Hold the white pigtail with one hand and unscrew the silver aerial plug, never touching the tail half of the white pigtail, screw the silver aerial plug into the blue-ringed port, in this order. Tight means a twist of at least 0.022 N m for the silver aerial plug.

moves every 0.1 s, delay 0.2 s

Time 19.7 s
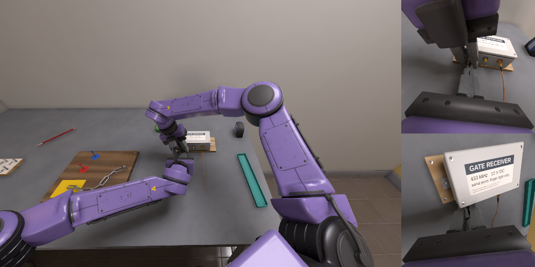C541 R483626362524597499597476498015e551552333 L482626355502553585600500498001e410580268 E469542

R497496499500501552500
R498495500500501540492
R499496500500501525500
R499498500
R500500500500500506500
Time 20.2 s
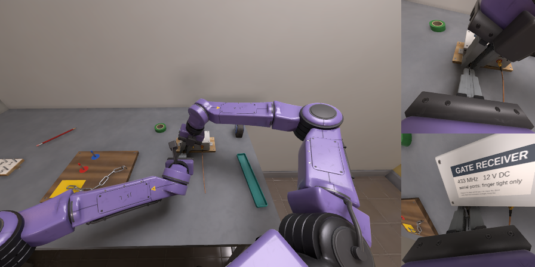C541 R481625361457590501590543498008e583567328 L482626355502553585600500498001e409580268 E469542

R501500500500500501500
R501500500500500495497
R501500500500500489500
R501501500500500479500
R502501500500500470500
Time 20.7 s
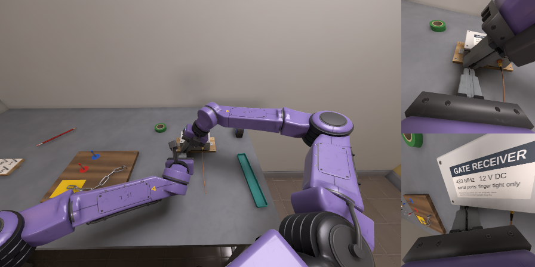C541 R482625361452588501588548498007e584567328 L482626355502553585600500498001e409580268 E469542

R502501500500500464500
R502501500500500461500
R502501500500500461500
R502500500500500460500
R503501501500500460500
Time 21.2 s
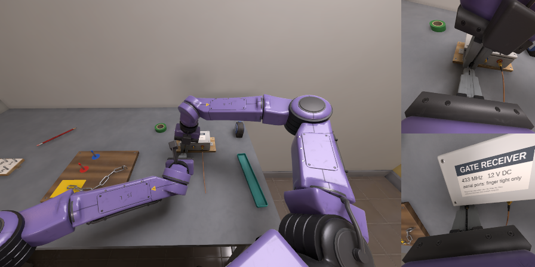C541 R483625361492600500600508498007e562555333 L482626355502553585600500498001e410580268 E469542

R503500501500500462500
R502500501501500468500
R501500501501500476500
R501500501501500486500
R501500501500500493500
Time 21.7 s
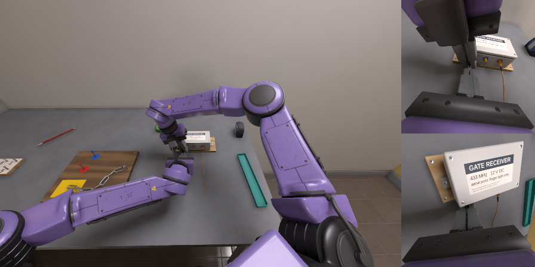C541 R483625361542591499591458498007e533549330 L482626355502553585600500498001e410580268 E469542

hold
hold
hold
hold
R500500500
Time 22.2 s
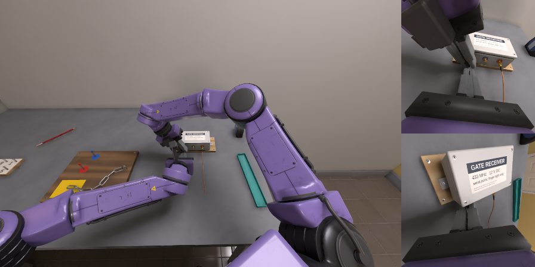C541 R483625361550587499587450498007e528550329 L482626355502553585600500498001e409580268 E469542

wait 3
R500500500500500502508
R500500501500500505500
R500501500500500514500
R499501500500500525500
R498502500500500540500
R497500499500500551500
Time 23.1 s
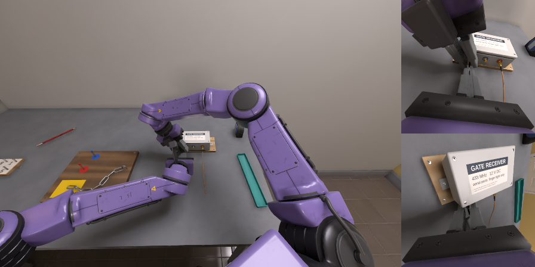C541 R483626362543590499590457498015e535550331 L482626355502553585600500498001e410580268 E469542

R497499499500500558500
R496497499500500560500
R497496499500501552500
R498496500501501541492
R499496500501501525500
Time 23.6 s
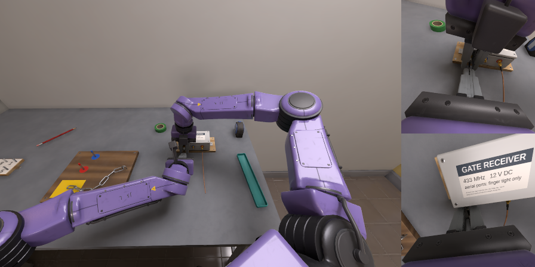C541 R482626361477597500597523499015e575563331 L482626355502553585600500498001e409580268 E469542

hold
R501498500500500505500
R501499500500500501497
R501499500500500495500
R501499500500500489500
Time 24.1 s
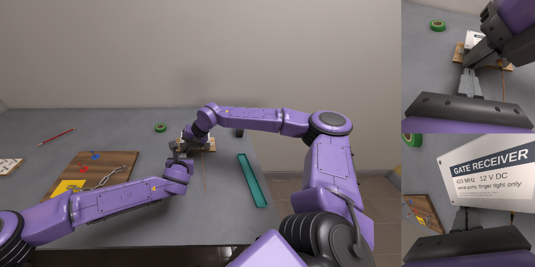C541 R482625361450587501587550498008e586569327 L482626355502553585600500498001e409580268 E469542

R502499500500500479500
R502499500500500470500
R502500500500500464500
R502499500500500461500
R502499500500500461500
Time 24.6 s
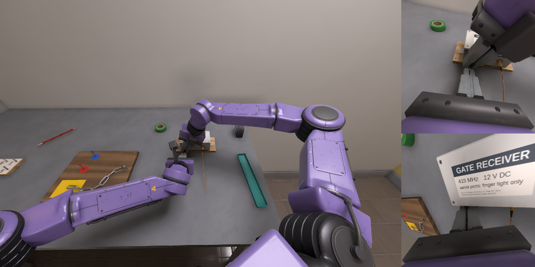C541 R482626361471596500596529498007e573561332 L482626355502553585600500498001e409580268 E469542

R502499500500500461500
R503499501500500461500
R502499501501500462500
R502498501501500468500
R501498501501500476500
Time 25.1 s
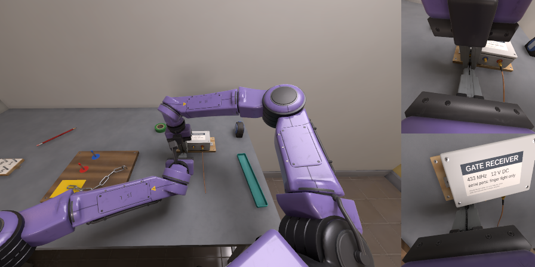C541 R483626361524597499597476498007e543550333 L482626355502553585600500498001e410580268 E469542

R500498501500500485500
hold
hold
hold
hold
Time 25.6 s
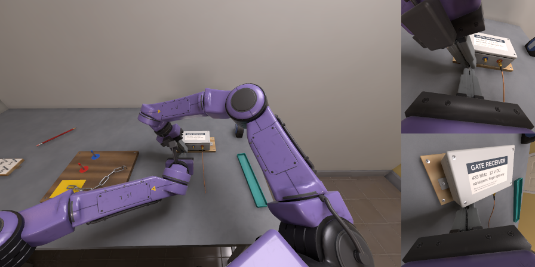C541 R483625361550587498587450498007e528550329 L482626355502553585600500498001e409580268 E469542

R500499500
R500499499 L500500499
R500499498 L500500498
hold
hold
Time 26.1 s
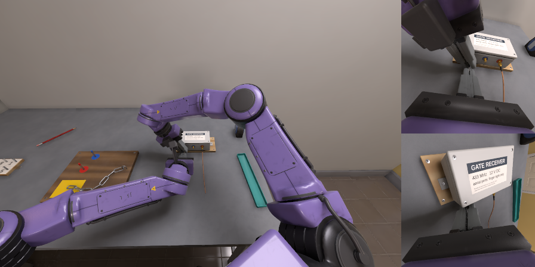C541 R483625361550587498587450498007e528550329 L482626354502553585600500498001e409580268 E469542

L500499498
hold
R500499497500500500500
hold
hold
hold
R500499499500500500500
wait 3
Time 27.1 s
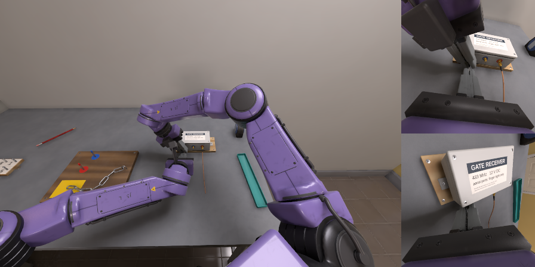C541 R483625361550587499587450498007e528550329 L482626354502553585600500498001e409580268 E469542

hold
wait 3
R500499499500500500508
R500499498500500502500
R500499498500500505500 L500499499
R500500499500500514500 L500500500
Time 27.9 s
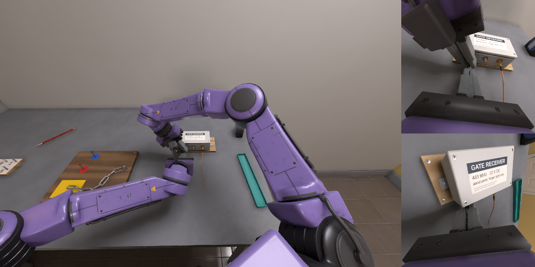C541 R483625361550587499587450498015e529550329 L482626354502553585600500498001e409580268 E469542

R499501500500500525500
R498501500500500539500
R497500500500500551500 L501499500
R496499500500501558500
R496497500500501560500
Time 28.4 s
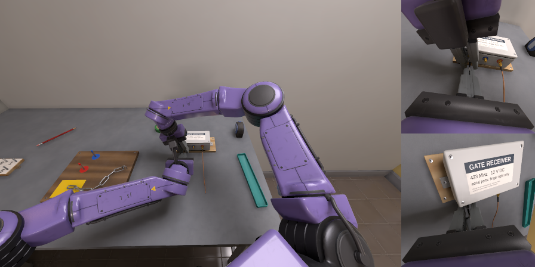C541 R483626361524597500597476498015e551552333 L482626355502553585600500498001e409580268 E469542

R497496501500501552500
R498495501500501541492
R499496501500501526500
hold
hold
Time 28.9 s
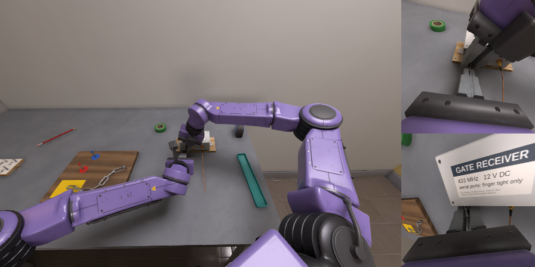C541 R481625361457590501590543498008e583568328 L482626355502553585600500498001e409580268 E469542

R501499500500500500500
R501500500500500495497
R501500500500500489500
R502500500500500479500
R502500500500500470500
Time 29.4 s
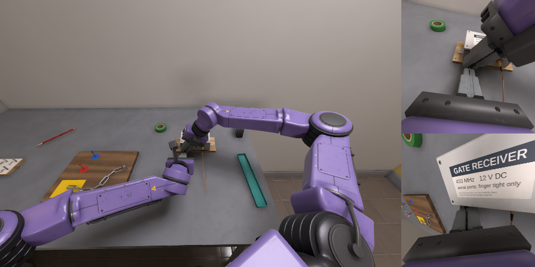C541 R482625361452588501588548498007e584568328 L482626355502553585600500498001e409580268 E469542

R502500501500500464500
R502500501500500461500
R502500501501500461500
R502500501501500461500
R503500501501500461500
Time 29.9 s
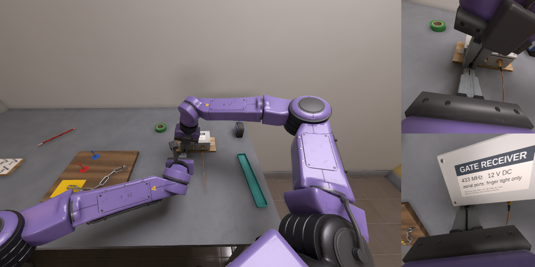C541 R483626361492600499600508498007e562556334 L482626355502553585600500498001e410580268 E469542

R503500501500500462500
R502499501500500468500
R501499501500500476500
R501499501500500486500
hold
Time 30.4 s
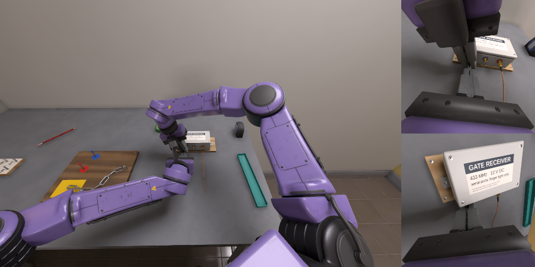C541 R484625361542591498591458498007e533550331 L482626355502553585600500498001e410580268 E469542

hold
R500500501501499499500
hold
hold
R500500500500500500500 L500500499
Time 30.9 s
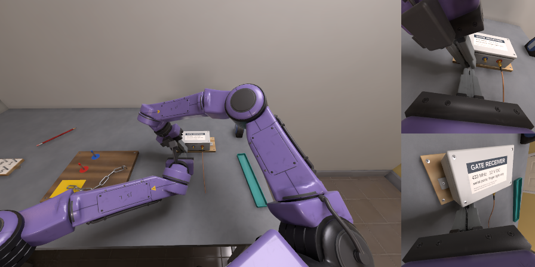C541 R483625361550587498587450498007e528550330 L482626355502553585600500498001e409580268 E469542

R500500499
R500500498 L500500498
hold
R500500497
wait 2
L500499498
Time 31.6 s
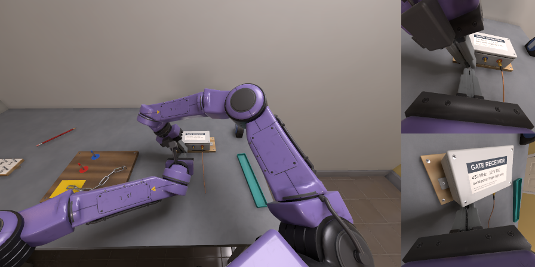C541 R483625361550587499587450498007e528550329 L482626354502553585600500498001e409580268 E469542

hold
hold
R500499499500500500500
hold
hold
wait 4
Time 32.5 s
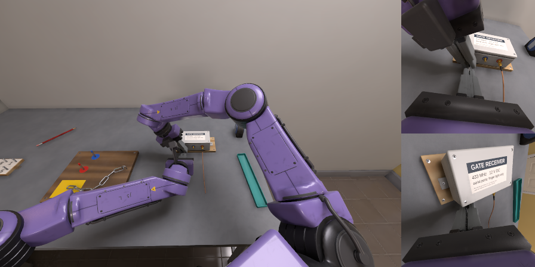C541 R483625361550587499587450498007e528550329 L482626354502553585600500498001e409580268 E469542

hold
R500500498500500502508
R500500498500500505500 L500499499
R500500499500500514500 L500499500
R499500500500500525500
R498501501500500539500
R497500501500500551500
R496499501500500558500
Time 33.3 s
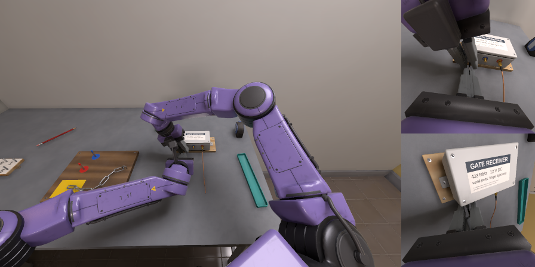C541 R483626361535594499594465498015e542551333 L482626354502553585600500498001e410580268 E469542

R497497500500501560500
R497496500500501552500 L500500500
R499496500500501541492
R499496500500501526500
hold
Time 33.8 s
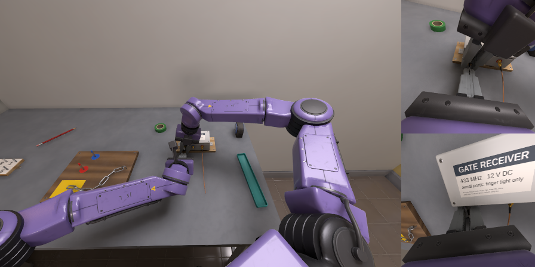C541 R482626361465594501594535498015e580566329 L482626355502553585600500498001e409580268 E469542

hold
R501499501500500500500
R501499501500500495497
R501500501500500488500
R502500501500500479500
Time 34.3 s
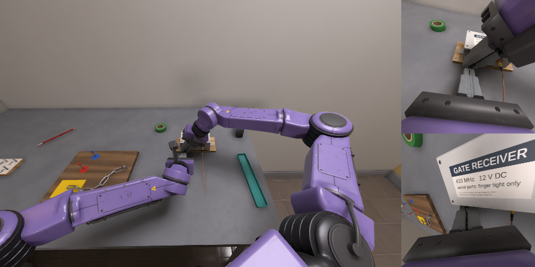C541 R482625361450587501587550498008e585569327 L482626355502553585600500498001e409580268 E469542

R502500501500500470500
R502500501500500464500
R502500501500500461500
R502500501501500460500
R503499501501500460500
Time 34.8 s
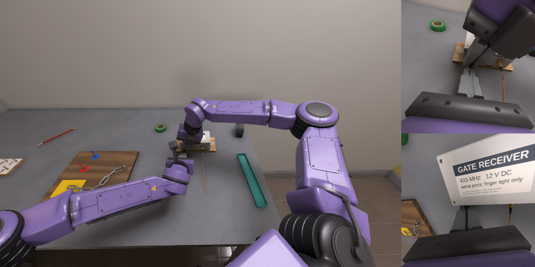C541 R482626361481598500598519498007e568559333 L482626355502553585600500498001e410580268 E469542

R503500501501500460500
R503499501500500462500
R502499501501500468500
R501499501501500475500
R501499501501500485500
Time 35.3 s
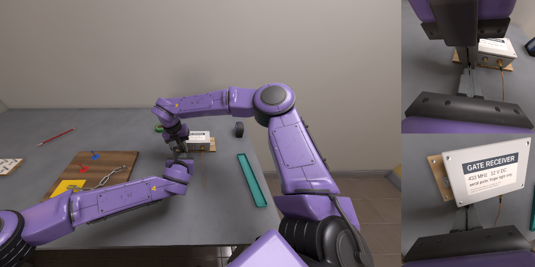C541 R483626361534594498594466498007e537550332 L482626355502553585600500498001e410580268 E469542

R500499501501500492500
hold
hold
hold
hold
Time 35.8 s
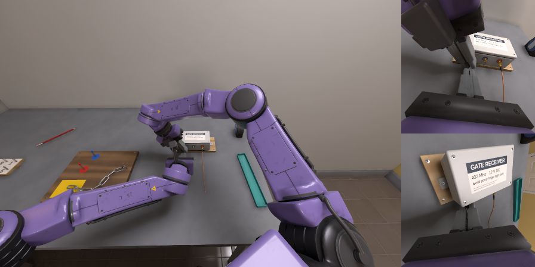C541 R483625361550587498587450498007e528550330 L482626355502553585600500498001e409580268 E469542

R500500500 L500500499
R500500499
R500500498 L500500498
R500500497
hold
hold
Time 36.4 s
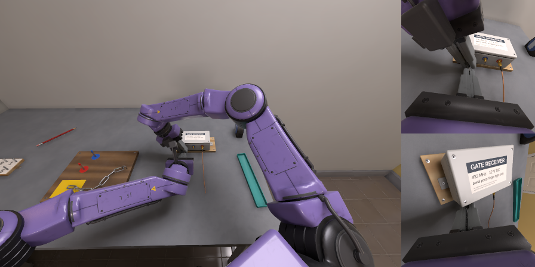C541 R483625361550587499587450498007e529550330 L482626354502553585600500498001e409580268 E469542

hold
hold
R500500498 L500500498
R501500496 L501500496
R504500495 L504500495
R508500495 L508499495
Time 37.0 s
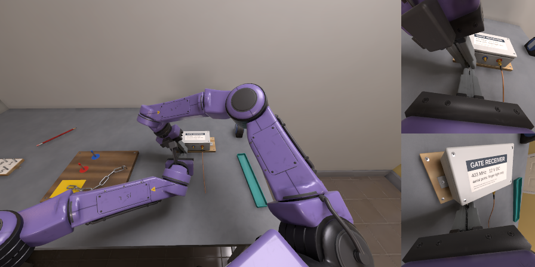C541 R483625360550587499587450498007e529550330 L482626354502553585600500498001e409580268 E469542

R514500496 L514499496
R519500497 L519500497
R522500499 L522500499e517505508
R522500500 L522500500
R517500502 L517500502
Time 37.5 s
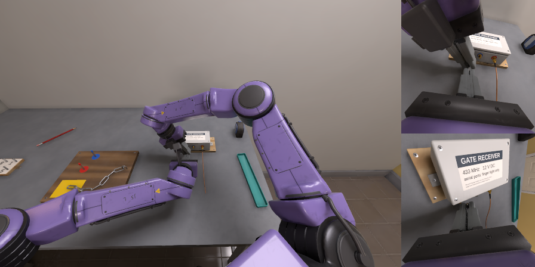C541 R488625359550587499587450498007e535548330 L487626352502553585600500498001e412580270 E469542

R511500503 L511500503
R506499504 L506500503
L503500503
R501500502 L501500502
hold
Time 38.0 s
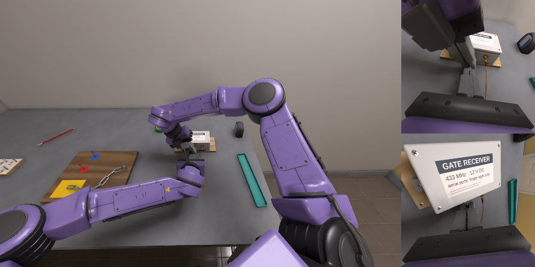C541 R493625360550587499587450498007e539547331 L492626353502553585600500498001e417581271 E469542

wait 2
R500499501 L500499501
hold
R500499501 L500499501
hold
R500500501 L500500501
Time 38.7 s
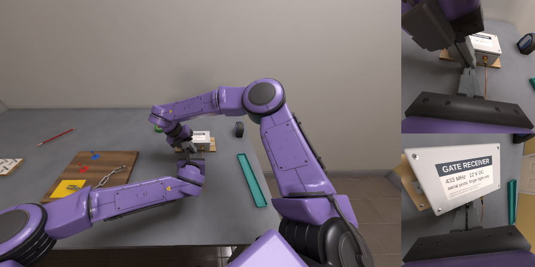C541 R493625360550587499587450498007e538548331 L492626354502553585600500498001e417581271 E469542

hold
R500500502 L500500502
hold
hold
hold
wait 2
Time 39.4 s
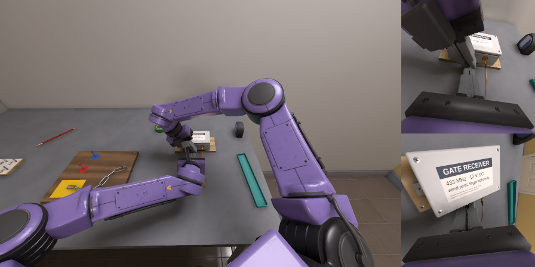C541 R493625361550587499587450498007e538548331 L492626354502553585600500498001e417581272 E469542

R500500501 L500500501
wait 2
R500500500500500505500
R500500500500500511500
R499500500500500521500
R499500500500500529500
R498500500500500536500
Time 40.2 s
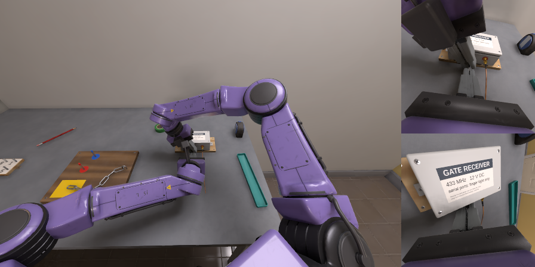C541 R493625361544590499590456498007e544548332 L492626355502553585600500498001e417581272 E469542

R498500500500500539500
R498500500500501540500
R498499500500501539500
R498499500500501539500
R499499501500501538500
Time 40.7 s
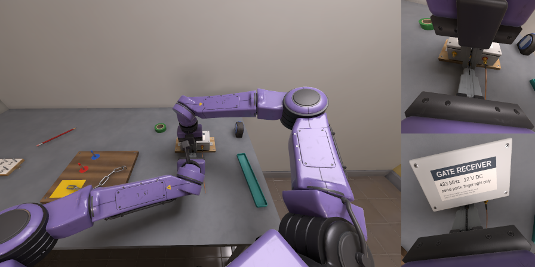C541 R492626361497600500600503498007e574558331 L492626355502553585600500498001e417581272 E469542

R499499501500501532500
R500499501500501524508
hold
R501499500500500502500
R500500499500500489500
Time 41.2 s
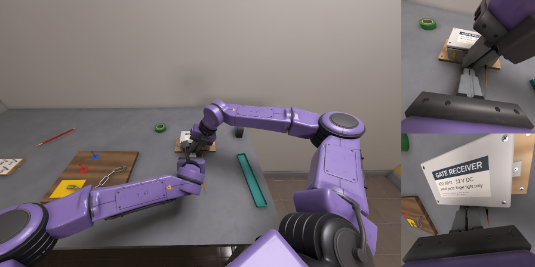C541 R492625361454589501589546498015e592569323 L492626355502553585600500498001e417581272 E469542

R500501498500500475500
R501502499500500460500
R502501499500500448500
R503500500501500441500
R503497500501500441500
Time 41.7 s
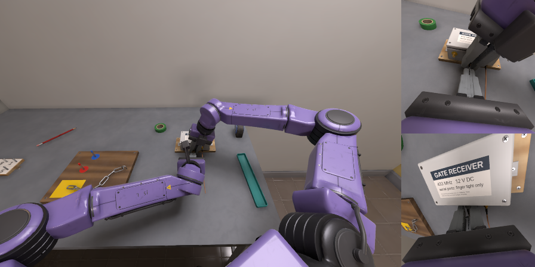C541 R492626361476597500597524498015e578560330 L492626355501553585600500498001e417581272 E469542

R502495500501500449500
R502495499501501460492
R501496499501501475500
hold
hold
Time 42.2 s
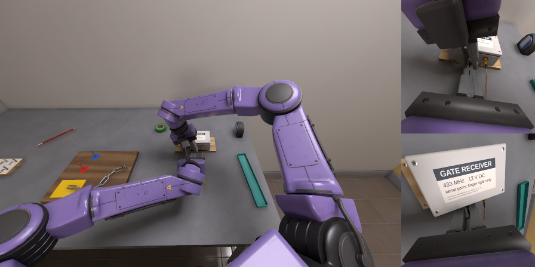C541 R494626361543590499590457498008e542548331 L492626355502553585600500498001e418581272 E469542

R500499499500500500497
R500499499500500507500
R499500499500500515500
R499500500500500527500
R498500500500500537500
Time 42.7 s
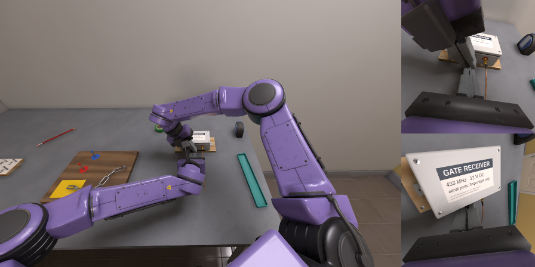C541 R493626361547588499588453498007e542548331 L492626355502553585600500498001e417580271 E469542

R497500500500500544500
R497499500500500547500
R497499500500501548500
R498499500500501546500
R499498500501501540500
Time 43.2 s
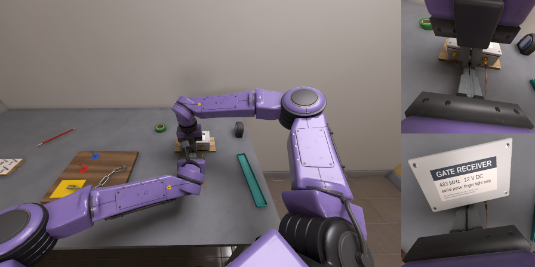C541 R492626361496600499600504499007e574559331 L492626355502553585600500498001e417581272 E469542

R499498500501501532500
R500498500501501520500
hold
hold
hold
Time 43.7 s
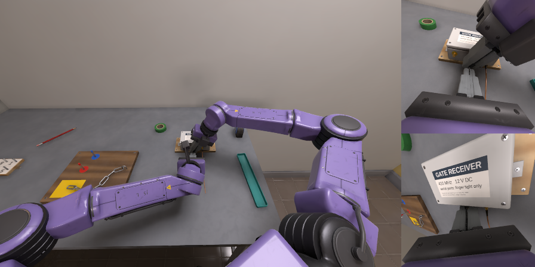C541 R491625361451587501587549498007e593570322 L492626355502553585600500498001e417580271 E469542

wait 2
R501499499 L500500499
R501499498 L500500498
hold
R501499497
L500499498
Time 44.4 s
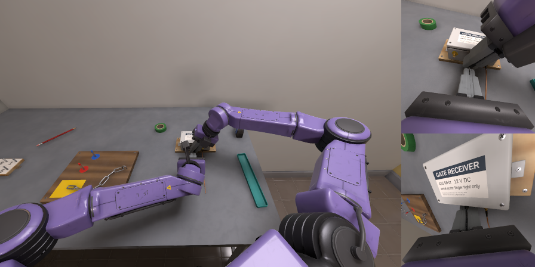C541 R492625361450587501587550498007e594570322 L492626354502553585600500498001e417580271 E469542

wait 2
R502499498499500499506
R502499498499500496500 L500499499
R502499500500500489500
R500500502500500480500
R500500502500500470500
